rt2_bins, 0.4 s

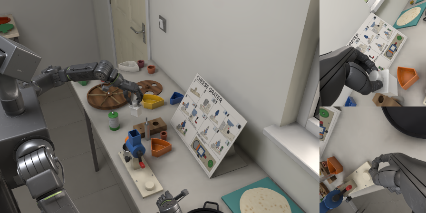R 469 -208 120, -1 100 -1, 34 -1 -94, 0, tips 27 66 80, 24 92 102, 5 33 54, -8 32 49, -18 32 46. L 528 182 271, 15 -8 -99, -86 48 -17, 20, tips 12 -23 104, 17 -54 105, 3 -56 105, -11 -49 102, -23 -50 92. Base. Camera 103 -1000 1151, 34 73 -59, 90 -43 -2

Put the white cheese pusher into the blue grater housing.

0 128 128 128 128 128 128 255 128 128 128 128 128 128 128 128 128 128 128 128 128 128 128 101 71 145 129 129 73 238 128 128 128 128 128 128 128 128 128 128 128 128 128 128 128 128 128 128
